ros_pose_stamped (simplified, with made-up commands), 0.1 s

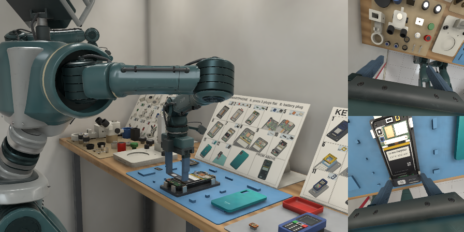R 354 -200 58, 0 0 -100, -1 -100 0, 72. L 365 430 296, 0 0 -100, 0 -100 0, 110. Base. Camera -278 -1026 415, 59 79 -17, 80 -60 1
right_pose: {position: {x: 0.3542, y: -0.1996, z: 0.0576}, orientation: {x: 1.000, y: -0.007, z: 0.001, w: 0.001}}
right_gripper: {position: 0.0724}
left_pose: {position: {x: 0.3653, y: 0.4300, z: 0.2956}, orientation: {x: -1.000, y: -0.001, z: 0.000, w: 0.000}}
left_gripper: {position: 0.1100}
base: {forward: 0.0000, left: 0.0000, turn_left: 0.000}

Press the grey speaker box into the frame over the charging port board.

right_pose: {position: {x: 0.3501, y: -0.1966, z: 0.0466}, orientation: {x: 1.000, y: -0.006, z: 0.000, w: 0.000}}
right_gripper: {position: 0.0685}
left_pose: {position: {x: 0.3654, y: 0.4299, z: 0.2954}, orientation: {x: -1.000, y: -0.001, z: 0.000, w: 0.000}}
base: {forward: 0.0000, left: 0.0001, turn_left: 0.000}
